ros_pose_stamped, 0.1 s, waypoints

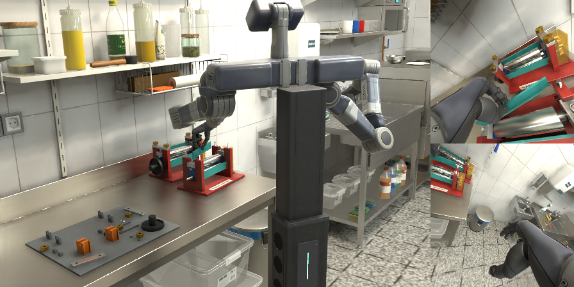R 282 -462 361, 0 0 -100, 100 1 0, 70, tips 15 4 124, 24 89 126, 6 89 125, -10 41 65, -22 39 59. L 635 95 191, 6 6 -100, -69 -72 -9, 0, tips 15 -40 123, 23 -53 126, 6 -53 125, -10 -43 56, -22 -42 51. Base. Camera -1357 740 768, 91 -33 -26, -35 -94 -3
right_pose: {position: {x: 0.2817, y: -0.4625, z: 0.3615}, orientation: {x: -0.705, y: -0.709, z: -0.001, w: 0.001}}
right_gripper: {position: 0.0702}
right_thumb: {thumb_x: 0.0148, thumb_y: 0.0040, thumb_z: 0.1245}
right_index: {index_x: 0.0238, index_y: 0.0889, index_z: 0.1256}
right_middle: {middle_x: 0.0064, middle_y: 0.0894, middle_z: 0.1253}
right_ring: {ring_x: -0.0099, ring_y: 0.0406, ring_z: 0.0655}
right_little: {little_x: -0.0217, little_y: 0.0392, little_z: 0.0591}
left_pose: {position: {x: 0.6350, y: 0.0948, z: 0.1908}, orientation: {x: -0.928, y: 0.371, z: -0.016, w: 0.040}}
left_gripper: {position: 0.0000}
left_thumb: {thumb_x: 0.0154, thumb_y: -0.0401, thumb_z: 0.1234}
left_index: {index_x: 0.0234, index_y: -0.0533, index_z: 0.1255}
left_middle: {middle_x: 0.0063, middle_y: -0.0533, middle_z: 0.1251}
left_ring: {ring_x: -0.0102, ring_y: -0.0430, ring_z: 0.0561}
left_little: {little_x: -0.0219, little_y: -0.0417, little_z: 0.0507}
base: {forward: 0.0000, left: 0.0000, turn_left: 0.000}

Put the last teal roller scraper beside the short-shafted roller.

right_pose: {position: {x: 0.2815, y: -0.4620, z: 0.3617}, orientation: {x: -0.705, y: -0.709, z: -0.001, w: 0.000}}
right_gripper: {position: 0.0709}
right_thumb: {thumb_x: 0.0147, thumb_y: 0.0041, thumb_z: 0.1245}
right_ring: {ring_x: -0.0099, ring_y: 0.0405, ring_z: 0.0648}
right_little: {little_x: -0.0214, little_y: 0.0392, little_z: 0.0587}
left_pose: {position: {x: 0.6349, y: 0.0947, z: 0.1909}, orientation: {x: -0.928, y: 0.371, z: -0.016, w: 0.040}}
left_gripper: {position: 0.0008}
left_thumb: {thumb_x: 0.0215, thumb_y: -0.0801, thumb_z: 0.0970}
left_index: {index_x: 0.0176, index_y: -0.0288, index_z: 0.1120}
left_middle: {middle_x: 0.0042, middle_y: -0.0322, middle_z: 0.1120}
left_ring: {ring_x: -0.0106, ring_y: -0.0425, ring_z: 0.0557}
left_little: {little_x: -0.0215, little_y: -0.0417, little_z: 0.0507}
base: {forward: -0.0002, left: 0.0003, turn_left: 0.000}
